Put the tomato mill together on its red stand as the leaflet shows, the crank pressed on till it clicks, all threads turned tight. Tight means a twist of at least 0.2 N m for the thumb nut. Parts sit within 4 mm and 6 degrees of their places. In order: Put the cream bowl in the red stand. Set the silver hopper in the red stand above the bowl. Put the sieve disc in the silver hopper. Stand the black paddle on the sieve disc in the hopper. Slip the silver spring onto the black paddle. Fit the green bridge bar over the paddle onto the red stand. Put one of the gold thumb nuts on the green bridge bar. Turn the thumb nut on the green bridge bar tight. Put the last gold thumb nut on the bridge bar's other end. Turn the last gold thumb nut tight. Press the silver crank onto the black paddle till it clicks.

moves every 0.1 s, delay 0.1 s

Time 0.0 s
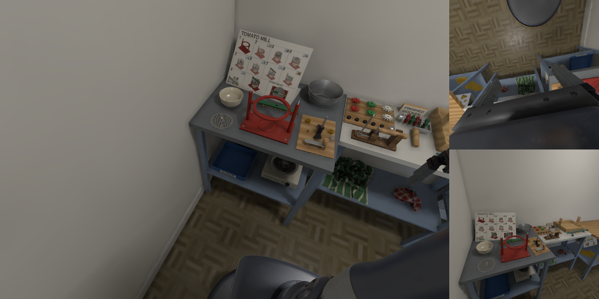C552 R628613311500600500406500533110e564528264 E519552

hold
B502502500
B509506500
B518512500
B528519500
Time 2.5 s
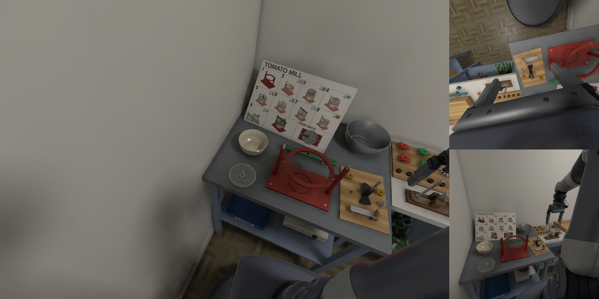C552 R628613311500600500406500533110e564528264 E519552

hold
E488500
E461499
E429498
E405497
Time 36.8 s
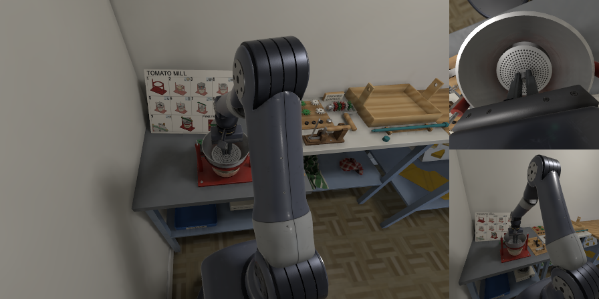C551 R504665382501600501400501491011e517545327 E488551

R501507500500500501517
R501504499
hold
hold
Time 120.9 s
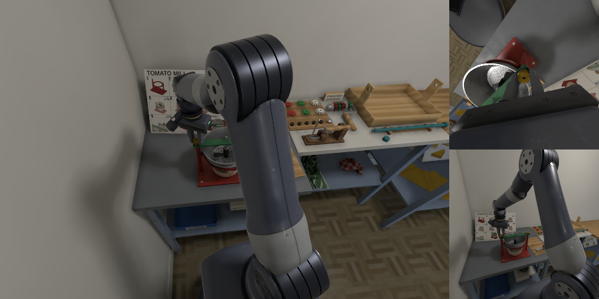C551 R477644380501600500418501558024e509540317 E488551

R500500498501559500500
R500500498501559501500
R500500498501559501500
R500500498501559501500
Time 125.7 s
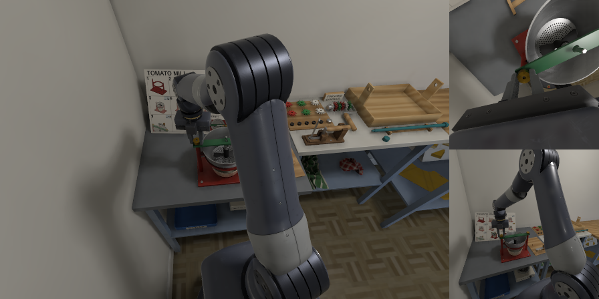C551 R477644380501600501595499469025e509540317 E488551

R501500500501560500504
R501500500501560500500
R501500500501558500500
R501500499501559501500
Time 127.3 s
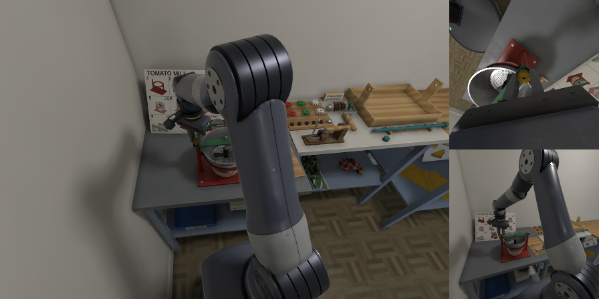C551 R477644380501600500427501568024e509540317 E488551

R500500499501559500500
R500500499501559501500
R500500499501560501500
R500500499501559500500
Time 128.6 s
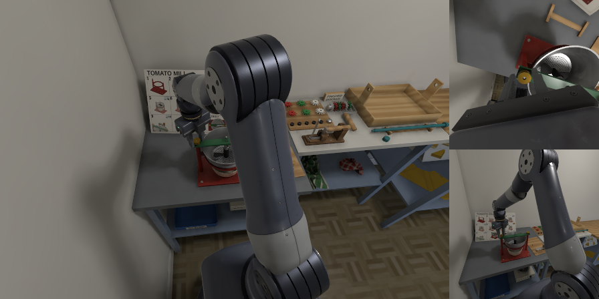C551 R477644380501600500574499567034e509540317 E488551

R502499499500450500500
R501499499500442500500
R501499499500441500500
R501499499500441500500
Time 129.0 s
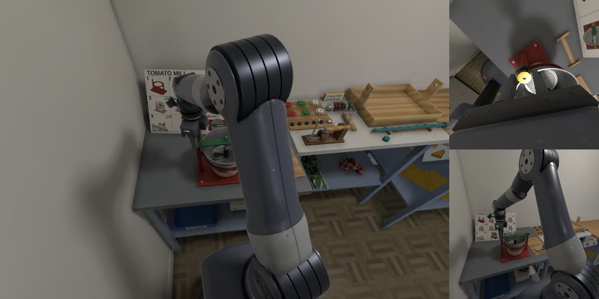C551 R477644380501600501502499600034e509540317 E488551

R501499500499442500500
R501499500499441500500
R501499499500441500500
R501499499500440500500
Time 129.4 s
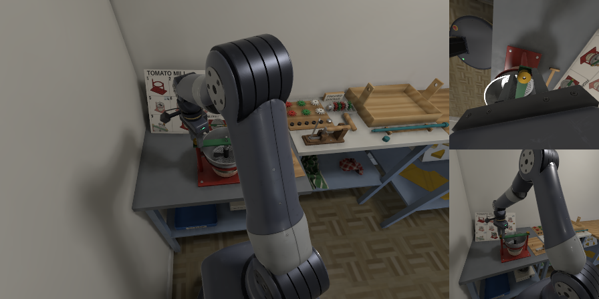C551 R477644380501600501424500565034e509540316 E488551

R501499499500441500500
R501500500499441499500
R501499500499442499500
R500499499500441500500
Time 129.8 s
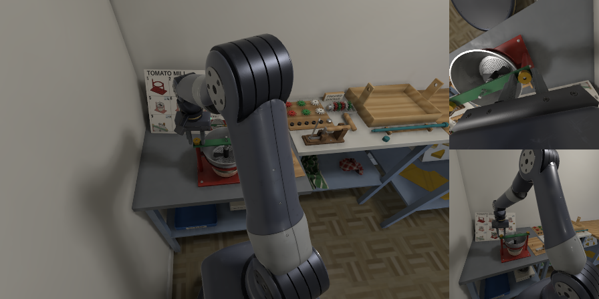C551 R477644380501600500402501481034e509540317 E488551

R501499499500441500500
R501500499499441500500
R501500500499441500500
R501499499500440500500
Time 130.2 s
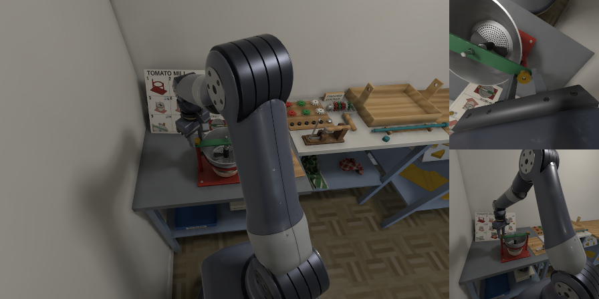C551 R477644380501600500452501412034e509540317 E488551

R501499499500441500500
R501499499500440500500
R501500500500440500500
R501499500500441499500
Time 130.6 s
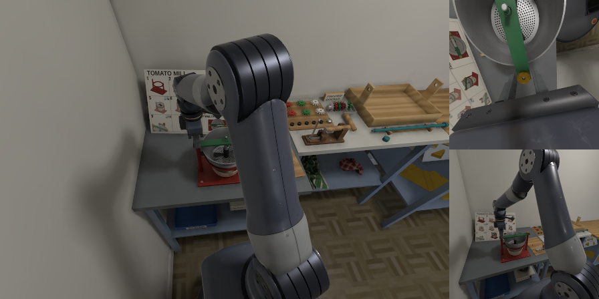C551 R477644380501600501539500408034e509540317 E488551

R501499499500441499500
R501499499499442500500
R501500499499441500500
R501500500500440500500
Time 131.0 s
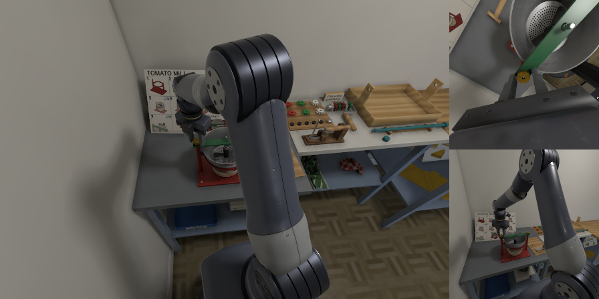C551 R477644380501600500596499473034e509540317 E488551

R501499499500446500493
R501499499500466500500
R501499499500492500500
R501499500500524500493
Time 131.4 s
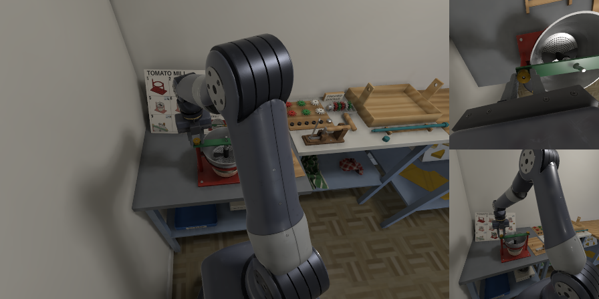C551 R477644380501600501598499522027e509540317 E488551

R501499500501547500500
R501499500501558500500
R501500499501560501493
R502500499501560501500
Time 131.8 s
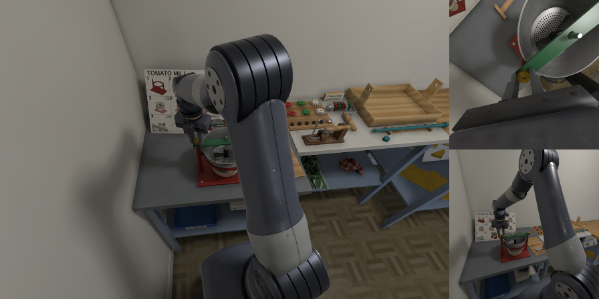C551 R477644380501600501584500446024e509540317 E488551

R502500499500560500500
R502499499500559500500
R502500499501558500500
R502500499501559500500
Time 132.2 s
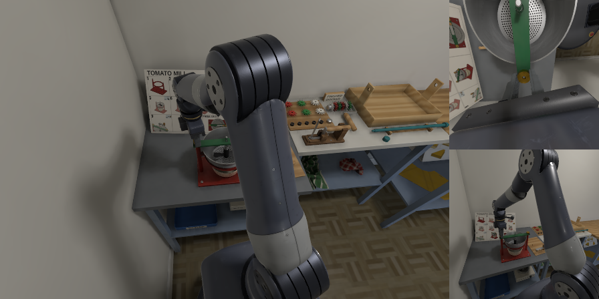C551 R477644380501600500511500401024e509540317 E488551

R502500499501559500500
R502500498501559500500
R502500498501560500500
R502500498501559500500
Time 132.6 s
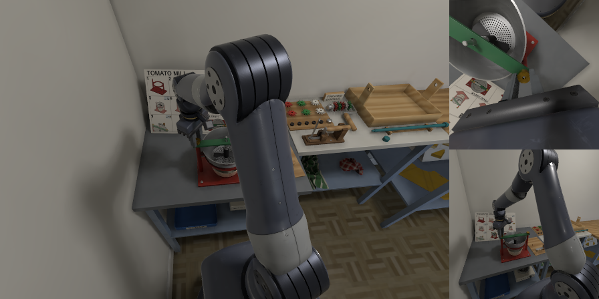C551 R477644380501600500429501429024e509540317 E488551

R502500498501560500500
R502500498501560500500
R502500498501560500500
R502500498501559500500
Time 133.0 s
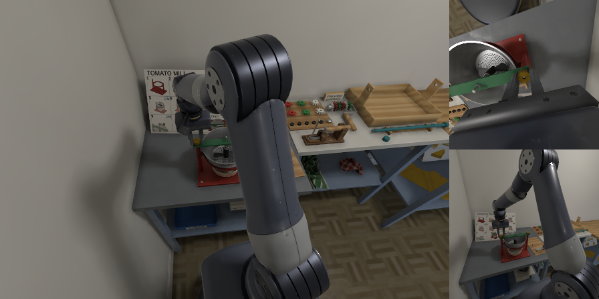C551 R477644380501600501401501511024e509540317 E488551

R501500498501559500500
R501500498501559501500
R501500498501559501500
R501500498500559501500
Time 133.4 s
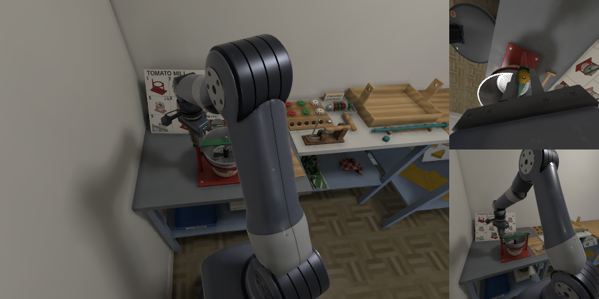C551 R477644380501600501446500584024e509540317 E488551

R501500498501559501500
R501500498501560500500
R501500498501560500500
R501500499501560500500
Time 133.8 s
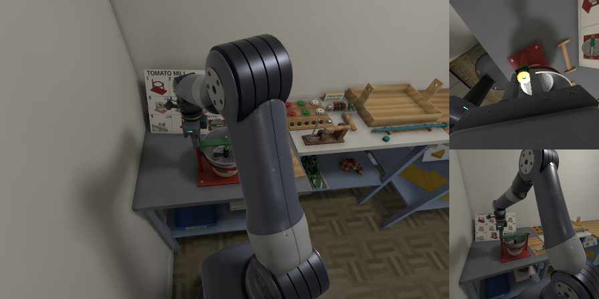C551 R477644380501600500532499595024e509540317 E488551

R501500499501555500510
R501500499501535500500
R501500499501513500500
R500499499501503500500
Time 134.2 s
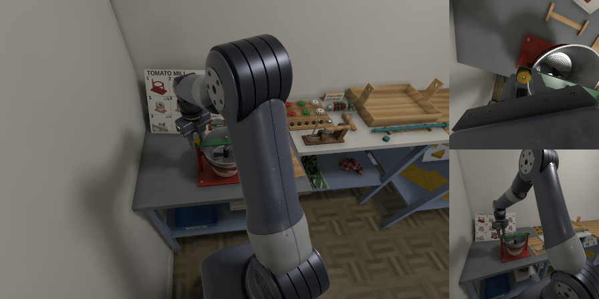C551 R477645380501600500576499565034e509540317 E488551

hold
R501499500
hold
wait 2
R500499499500476500500
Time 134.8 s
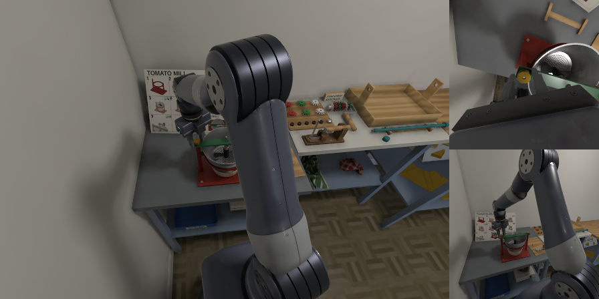C551 R477645380501600501577499564034e509540317 E488551

R500499500499453500500
R501499500499445500500
R501499499500443500500
R501499499500442500500
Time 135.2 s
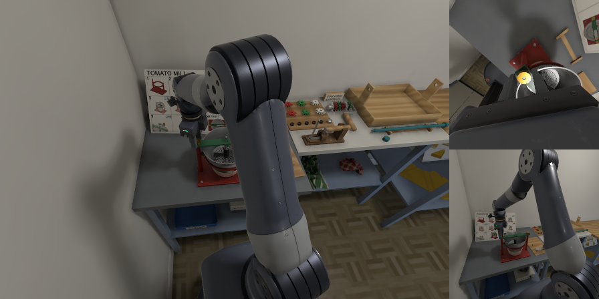C551 R477644380501600501510499600034e509540317 E488551

R501499499499444500500
R501500500499443500500
R501500499500443500500
R501499499500444500500
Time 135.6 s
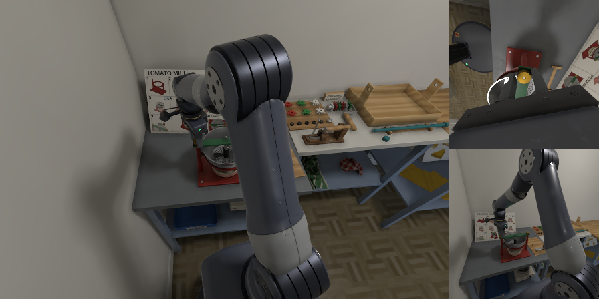C551 R477645380501600501432500573034e509540317 E488551

R501499499500443500500
R501499500499444500500
R501499500499444499500
R501500500500444500500
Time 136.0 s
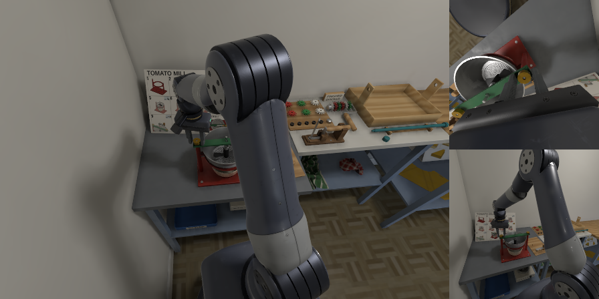C551 R477644380501600500400501497034e509540317 E488551

R501500499500443500500
R501499499500444500500
R500499499499444500500
R501499499499443499500
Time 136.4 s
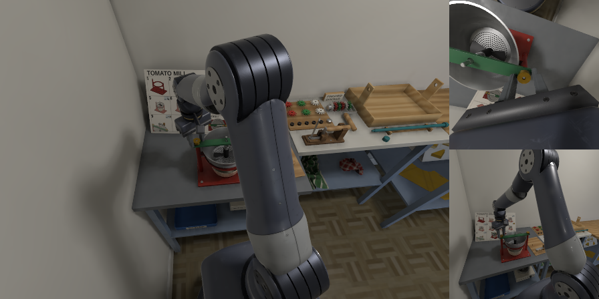C551 R477644380501600500437501422034e509540317 E488551

R501500499500443500500
R501500499500443500500
R501499500500448500466
R501499500500468500500
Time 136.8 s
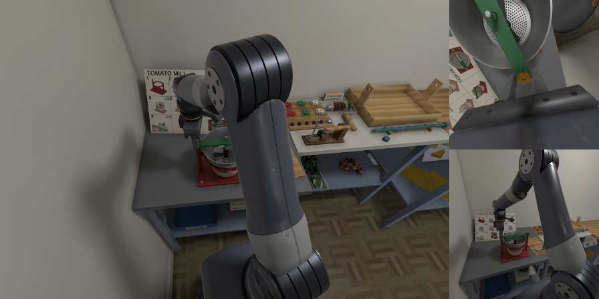C551 R477644380501600501515501401029e509540317 E488551

hold
hold
hold
R501499499500521500500
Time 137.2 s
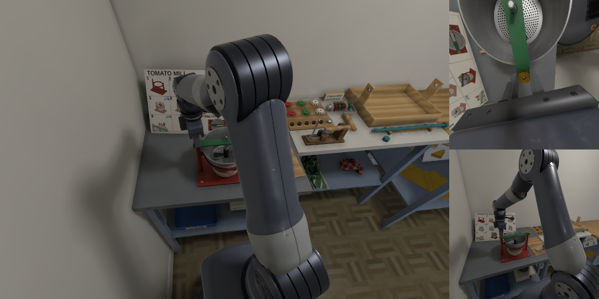C551 R477644380501600501524501403025e509540317 E488551

R501499499500542500500
R501499499500549500500
R501499499501550500500
R501499499501550500500
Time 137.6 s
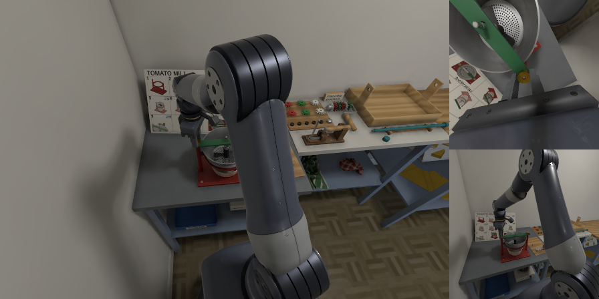C551 R477644380501600500457501410025e509540317 E488551

R501499499501550500500
R501499499501550500500
R501499499501551500500
R501499499501551500500
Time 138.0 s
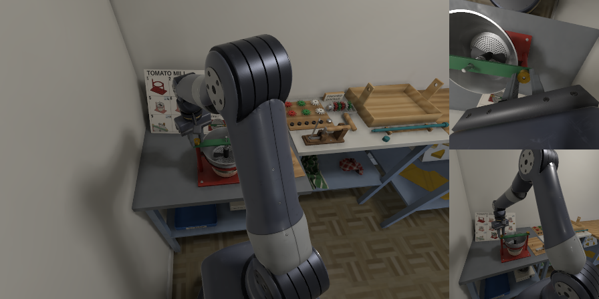C551 R477644380501600500407501464025e509540317 E488551

R501499499501550500500
R501499499501550500500
R501499499501549500500
R501499499501541500500
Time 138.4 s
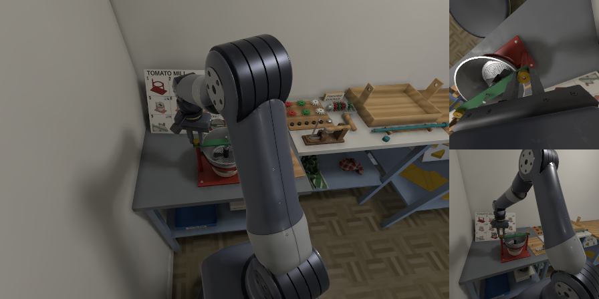C551 R477644380501600501407501538025e509540317 E488551

R501499499500532500500
R501499499500529501500
R501499499500527501500
R501499499500522500500
